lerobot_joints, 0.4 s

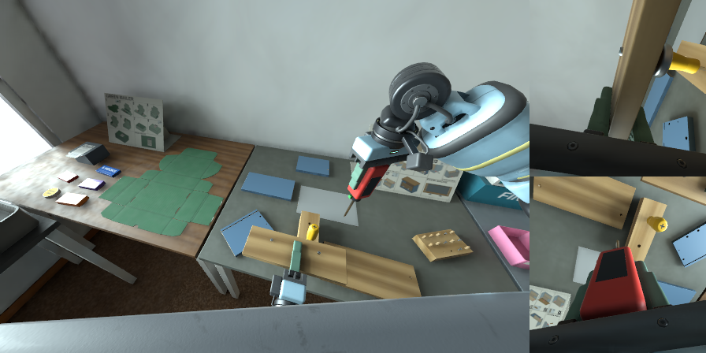R joints 89 51 -58 116 -89 113 51, 407 -259 1114, 1 0 -100, -20 98 0, 42. L joints 31 8 -90 114 -68 -77 -15, 312 -96 975, 95 -30 1, 1 -1 -100, 16. Torso joints 496. Base. Head -3 45. Camera 125 -3 1423, 71 -4 -70, -5 -100 0
{"right_j1.pos": 89.4, "right_j2.pos": 51.2, "right_j3.pos": -57.7, "right_j4.pos": 115.8, "right_j5.pos": -88.7, "right_j6.pos": 113.1, "right_j7.pos": 51.0, "right_grip.pos": 38, "left_j1.pos": 31.1, "left_j2.pos": 8.2, "left_j3.pos": -89.5, "left_j4.pos": 113.7, "left_j5.pos": -68.3, "left_j6.pos": -77.5, "left_j7.pos": -14.7, "left_grip.pos": 14, "t1.pos": 495.9, "forward.pos": 0.0, "left.pos": 0.0, "turn_left.pos": 0.0, "pan.pos": -3.0, "tilt.pos": 44.6}

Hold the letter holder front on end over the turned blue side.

{"right_j1.pos": 89.4, "right_j2.pos": 51.4, "right_j3.pos": -57.6, "right_j4.pos": 116.0, "right_j5.pos": -88.5, "right_j6.pos": 113.1, "right_j7.pos": 51.1, "right_grip.pos": 29, "left_j1.pos": 31.0, "left_j2.pos": 8.1, "left_j3.pos": -89.7, "left_j4.pos": 113.7, "left_j5.pos": -68.5, "left_j6.pos": -77.6, "left_j7.pos": -14.8, "left_grip.pos": 0, "t1.pos": 496.1, "forward.pos": 16.9, "left.pos": 30.5, "turn_left.pos": 0.0, "pan.pos": -3.0, "tilt.pos": 44.6}
